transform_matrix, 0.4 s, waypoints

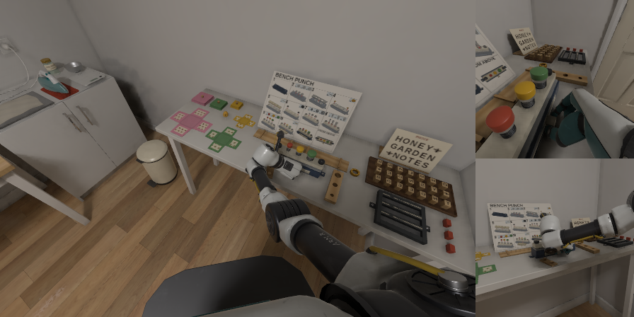R 538 -358 818, 40 -38 -84, -66 -75 3, 8, tips 16 30 124, 16 60 125, 6 45 62, -10 43 56, -22 42 51. Base. Camera 71 -16 1517, 63 -11 -77, -17 -99 0
matrix: 0.638 -0.660 0.397 0.538 -0.541 -0.751 -0.379 -0.358 0.548 0.026 -0.836 0.818; gripper: 0.008; thumb: 0.016 0.030 0.124; index: 0.016 0.060 0.125; middle: 0.006 0.045 0.062; ring: -0.010 0.043 0.056; little: -0.022 0.042 0.051
base: 0.000 0.000 0.000

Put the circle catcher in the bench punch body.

matrix: 0.645 -0.658 0.388 0.538 -0.543 -0.752 -0.374 -0.359 0.538 0.031 -0.842 0.818; gripper: 0.011; thumb: 0.016 0.027 0.124; index: 0.015 0.064 0.126; little: -0.021 0.041 0.052
base: 0.000 0.001 0.000
